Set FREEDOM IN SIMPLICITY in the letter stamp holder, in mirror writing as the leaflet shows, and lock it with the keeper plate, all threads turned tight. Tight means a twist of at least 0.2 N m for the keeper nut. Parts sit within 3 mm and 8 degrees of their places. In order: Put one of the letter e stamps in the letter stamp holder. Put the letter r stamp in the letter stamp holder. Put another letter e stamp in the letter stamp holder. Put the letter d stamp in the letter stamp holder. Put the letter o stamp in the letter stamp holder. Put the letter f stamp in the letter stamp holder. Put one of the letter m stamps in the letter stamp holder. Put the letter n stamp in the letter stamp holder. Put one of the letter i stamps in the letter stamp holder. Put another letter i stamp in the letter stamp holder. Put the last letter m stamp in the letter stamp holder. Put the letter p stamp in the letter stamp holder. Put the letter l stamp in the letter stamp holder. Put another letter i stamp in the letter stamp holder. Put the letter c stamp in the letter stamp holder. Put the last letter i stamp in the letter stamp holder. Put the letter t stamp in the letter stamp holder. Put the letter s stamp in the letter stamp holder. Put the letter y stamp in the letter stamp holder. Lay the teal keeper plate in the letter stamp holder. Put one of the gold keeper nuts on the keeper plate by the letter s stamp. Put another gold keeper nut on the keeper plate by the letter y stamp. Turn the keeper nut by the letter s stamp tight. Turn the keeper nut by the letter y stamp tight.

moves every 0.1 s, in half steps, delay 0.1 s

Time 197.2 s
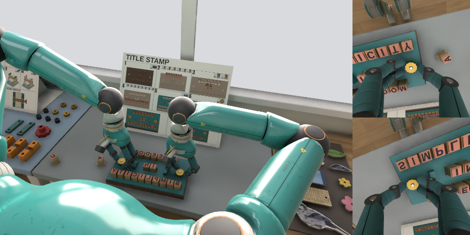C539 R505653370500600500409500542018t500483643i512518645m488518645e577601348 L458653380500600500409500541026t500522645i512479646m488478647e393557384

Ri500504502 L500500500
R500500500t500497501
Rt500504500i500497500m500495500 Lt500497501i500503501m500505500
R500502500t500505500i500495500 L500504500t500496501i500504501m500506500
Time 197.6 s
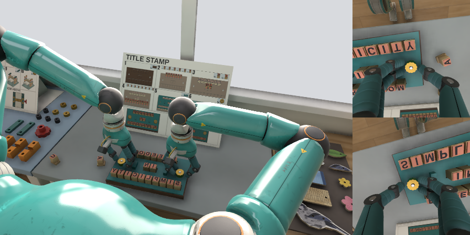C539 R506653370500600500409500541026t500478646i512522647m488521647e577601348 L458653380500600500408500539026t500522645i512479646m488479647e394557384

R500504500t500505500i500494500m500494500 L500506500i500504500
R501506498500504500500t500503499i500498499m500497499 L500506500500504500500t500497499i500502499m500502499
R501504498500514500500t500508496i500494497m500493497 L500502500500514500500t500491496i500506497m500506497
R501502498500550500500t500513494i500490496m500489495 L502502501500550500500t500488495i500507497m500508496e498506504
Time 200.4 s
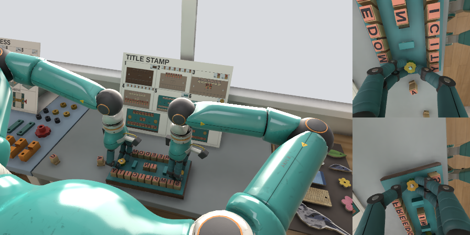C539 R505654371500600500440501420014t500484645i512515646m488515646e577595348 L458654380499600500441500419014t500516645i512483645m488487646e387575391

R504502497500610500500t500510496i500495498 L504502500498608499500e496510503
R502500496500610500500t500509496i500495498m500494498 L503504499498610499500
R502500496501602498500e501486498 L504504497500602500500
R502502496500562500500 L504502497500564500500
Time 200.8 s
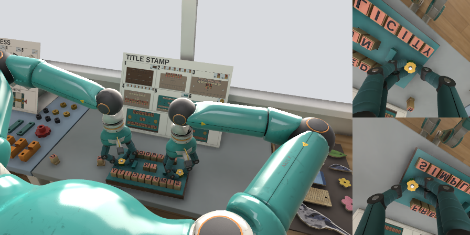C539 R506654371500600500401500488015t500484645i512516646m488516646e577594348 L458654380500600500401500486014t500516645i512483645m488487646e386578391

R501500498500522500500m500493498 L502504496500524500500t500490496m500504499
R501500498t500510496i500493497m500492497
Rt500511495i500492497m500491497
Rt500508497i500494498m500493498 L502502496t500492497i500509497m500503499
Rt500503499i500498500m500498500 Lt500497499i500503499m500501500
R501498498t500499500i500501500m500501500 L502500496t500501500i500499500m500499500
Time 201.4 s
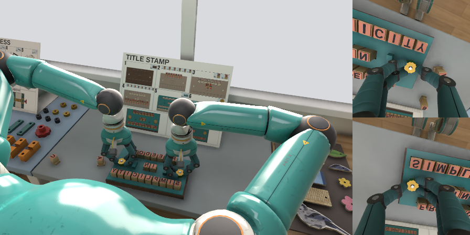C539 R506654371500600500400500498015t500484645i512516646m488516646e577593347 L458654380500600500400500496014t500517645i512483646m488487646e386578391

R501494498500494500500t500498500i500502500m500502500 L502496496500494500500t500502500i500498500m500498500
R501492498500482500500t500497500i500504500m500503500 L502494496500482500500t500503500i500497500m500497500
R500490500500444500500t500496500i500504500m500504500 L502490496500444500500t500503500i500496500m500496500
R499490502500406500500 L501490498500404500500t500503500i500498500e503482495
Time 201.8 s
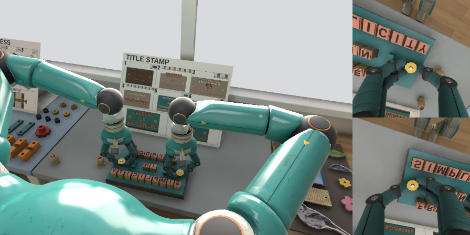C539 R506653370500600500403500478022t500481645i512520646m488520647e577593347 L458653380500600500403500477021t500521645i512480646m488483646e386577391

R499494502500388500500 L501494498501388498500t500502500e501480494
R499498502500384500500t500498500i500502500 L501498498501386498500i500499500m500496500
R499500502498384499500t500498500 L500500500500384500500t500501500m500496500e504488497
R499502502498386499500t500498501m500501500 L500502500498384499500t500501500i500498500m500496500
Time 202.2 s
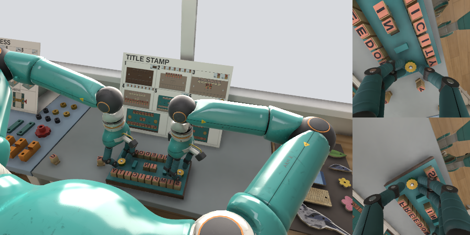C539 R506652371501600500453500411027t500478645i512522646m488522647e577595348 L458652379500600500454500411026t500522645i512479646m488480646e387574390

R498500499499384502500e500502500 L502500501501384498500i500498501e504486495
R498500499499384502500 L502500501500384500500
R498500499500384500500t500499500 L503498499500386500500t500501501e506486496
R498500499500386500500 L501500498500386500500
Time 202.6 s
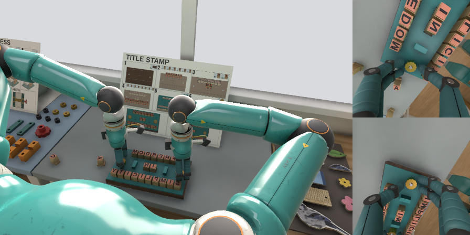C539 R505652371500600500528500404029t500476646i512523646m488523647e577595348 L459652379500600500529500404029t500523645i512477647m488477646e388572390

R498500499498384499500 L502500501501384498500t500501500e505482494
R500500500498384499500 L502500501501384498500
R500500500499386502500e501500498 L499500502500386500500
R501500498499386502500 L499500502500384500500
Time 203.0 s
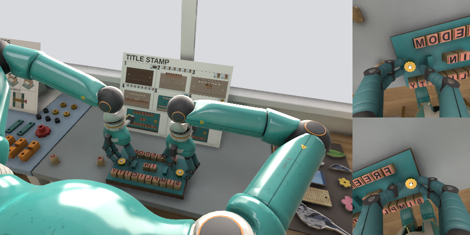C539 R505652371500600500592500460030t500476645i512523646m488523647e576597349 L459652379500600500592500461030t500524645i512477647m488477646e389568389

R501500498500384500500 L501500503500384500500e507486495
R499502497500384500500 L500500500500384500500
R499500497498384499500 L500500500501386498500e506482492
R500500500498384499500 L499500502501386498500
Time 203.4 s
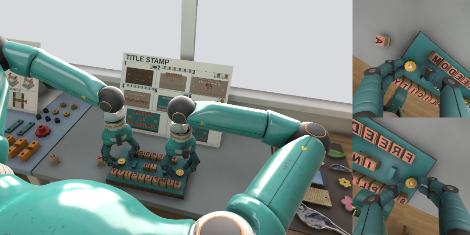C539 R505652370500600500584500554030t500476645i512523646m488523647e577599349 L459652380500600500584500555030t500524645i512477647m488477646e390564387

R502500501499386502500 L499500502500386500500
R503500499499386502500t500501500m500499500e504502497 L499500502500384500500m500499500e511480492
R503500499498384499500t500504499i500498500m500496499 L500500500500384500500t500496499i500504499m500503500
R501502498498384499500t500501500i500501500m500499500 L498502499500386500500t500490497i500508498m500507498
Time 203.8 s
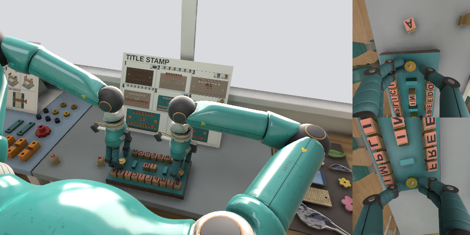C539 R505652370500600500524500597029t500476645i512523646m488522647e577600348 L459652380500600500522500598030t500524645i512477647m488477646e391562386

R500506500499386502500t500504499i500497499m500496499 L498506499500386500500t500484495i500513496m500512497e511482492
R502508501499394502500t500499500i500500501m500501500e501506498 L500506500500394500500t500500501i500501500m500501500
R502506501500434500500 L500504500500434500500t500507503i500495502m500495502
R500502500500476500500i500500501 L500504500500476500500t500508503i500494502m500493502
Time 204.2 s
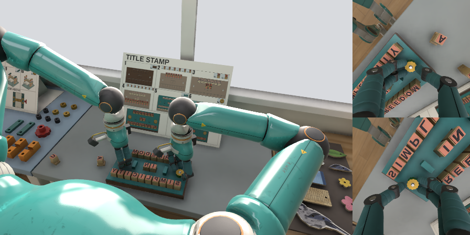C539 R506653370500600500447500585025t500478645i512521646m488520646e577602348 L458653380499600500446500584017t500518644i512483645m488484645e393558384

Lt500506502
L500500500t500502500i500499500
Rt500503500i500495499m500496500 Lt500495499i500504500m500504500
R500502500t500504500i500494499 L501502498t500493499i500505500
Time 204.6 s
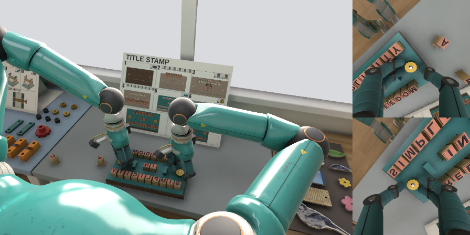C539 R505653370500600500443500582027t500477645i512521647m488521646e577602348 L458654380499600500442500581028t500524646i512479647m488478646e394557384

R499506502m500496500 L500506500i500505500
R500506500500504500500t500504500i500500499m500496500 L500506500500504500500t500498499i500502499
R501502498500514500500t500502499i500497499m500498499 L500502500500514500500t500491496i500507497m500506497
R501500498501552498500t500509496i500491497m500493497 L500502500500552500500t500483492i500512495m500512495
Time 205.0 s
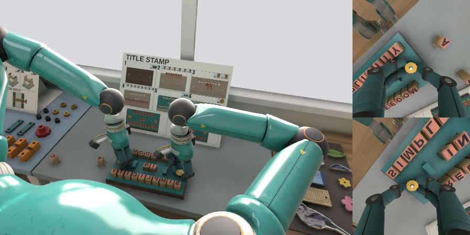C539 R505654370500600500447500585019t500482645i512519646m488517647e577602348 L458654380499600500446500584018t500519645i512483646m488483646e394558384

R500500500501592498500t500515493i500486495m500488495 L500502500500592500500t500480491i500515494m500514494
R498500499500610500500t500515493i500485495m500487495 L499502497500610500500t500478490i500518493m500513495e492516507
R500500500502614501500t500518492i500483494m500485495 L496504498501616503500t500478489i500519492m500513495
R500500500501616498500t500521490i500481492m500484493e500490500 L495506497502618501500t500481491i500519492m500504499
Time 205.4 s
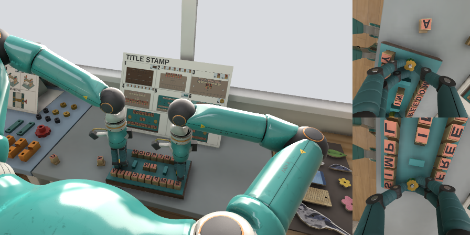C539 R505654370500600500520500598015t500484644i512517646m488515645e577602348 L460654380500600500519500598009t500514643i512482647m488494642e393562386

R500500500501616498500t500522489i500481492 L494506499502616501500t500483492i500518492m500499501
R500500500501614498500t500521490m500485494 L493504501502616501500t500485493i500520491m500497502e493516505
R500500500500614500500m500486494 L493506501501616503500t500487494m500496503
R500500500500616500500t500520491i500482493 L494506504501616503500i500520492
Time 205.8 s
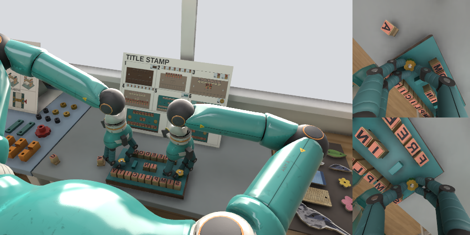C539 R505654370500600500588500548014t500484644i512516646m488514645e576601349 L459654379500600500587500549009t500514643i512481646m488494642e391565388

R502500501500616500500 L495504506502616501500m500495503e491514505
R502500501501614498500 L495504506502614501500t500488494e492512503
R502500501501616498500t500519491i500483493m500488495e500490500 L497506507502616501500t500488495e494514504
R502500501500614500500 L498504508500614500500e493516505
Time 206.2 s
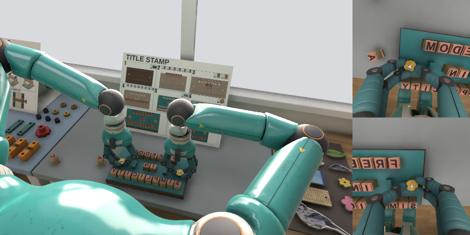C539 R504654370500600500593500464014t500483644i512516646m488514645e576600349 L458654378499600499594500465010t500515643i512481646m488494642e390568389

R504500502500616500500 L501504507501614498500m500494503e493516505
R504500502500616500500i500484493 L503504508501616498500t500486494i500521491m500496503
R504498500500616500500m500489496 L505504507501616498500e497518505
R504498500500614500500 L505504507501616498500e501512503
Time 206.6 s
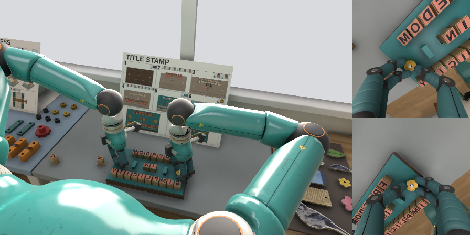C539 R505654371500600500533500406014t500483644i512516646m488514645e577599348 L457654379499600500534500406010t500514644i512481646m488494642e388571390

R503500499501614498500 L508504506501616498500m500495503e498512504
R504500497501616498500 L509504504501616498500e497516505
R504500497503616499500t500518492i500485494 L510504503498614499500m500494504e499516506
R504500497502616501500 L509504500498616499500e502514505
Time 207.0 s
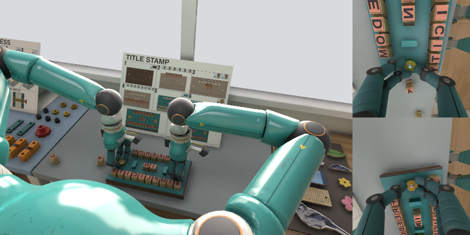C539 R505654371500600500450500414013t500484644i512514645m488515646e577598348 L457654380499600501451500413009t500515644i512482646m488494642e387574390

R502500496502612501500t500517492i500488495 L510504498498614499500m500493504e502514505
R502500496501600498500 L509504495498602499500e505512504
R502498496501586498500t500517493i500488496m500489496 L508504493498586499500t500487495i500520492m500492504e503510504
R501500498502570501500 L508504493498572499500e503508504
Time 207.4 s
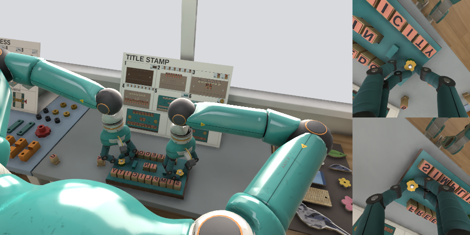C539 R505654371500600500404500472014t500483644i512515645m488515646e577597348 L457654381500600501405500470009t500515644i512482646m488494642e386575391

R501500498502556501500i500488495 L506504492497556501500m500490505
R501500498500534500500 L505504489497534501500t500488495i500518493m500489505
Rt500516493i500490496m500487495 Lt500489495i500516494m500488505
Lt500489496i500515495m500487506
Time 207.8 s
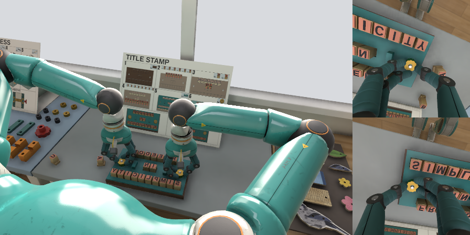C539 R505654370500600500400500497014t500484644i512513645m488517646e577596348 L458654381500600501400500495010t500515644i512482646m488495642e386576391

Lt500490496i500516494m500487505
Rt500511496i500494498m500490497 Lt500492497i500513495m500491504
Rt500504499i500498499m500497499 Lt500497499i500505498m500497501
Rt500499500i500501500m500501500 Lt500501500i500499500m500499500
R501500503t500498500i500502500m500502500 Lt500502500i500498500m500497500
Rt500497500i500503500m500503500 Lt500503500i500497500m500495501
Rt500496500i500503500m500504500 Lt500504500i500495500m500493501
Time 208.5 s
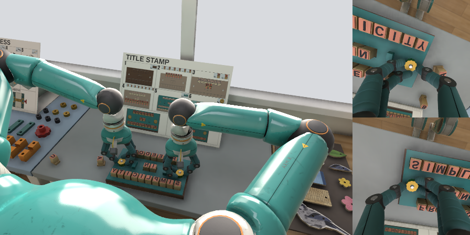C539 R505654370500600500400500498020t500481645i512517646m488519646e577596348 L458654381500600501400500496013t500518645i512480646m488495641e386576391

Rt500495500i500506500m500505500 Lt500506500i500493500m500483504
Ri500507500m500506500 Li500493501m500478506
Ri500505501 Lt500504501i500493501m500474507
Rt500499501m500502501 Li500497501m500476506
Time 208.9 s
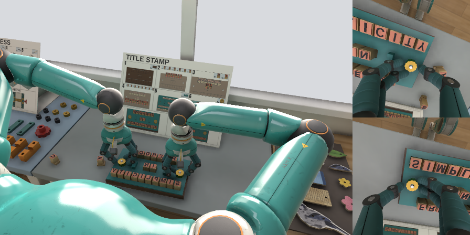C539 R505654371500600500400500498030t500476645i512522646m488524646e577596348 L458654380500600500400500496027t500524645i512476646m488482644e386576391

R500500500500494500500 L501504498500494500500m500495502
R500498500500464500500m500499500 L503502499500466500500i500495501m500502500
R500496500500438500500m500499500 L503498499500440500500m500504500
R499496502500454500500t500499500 L502500501500454500500m500504500
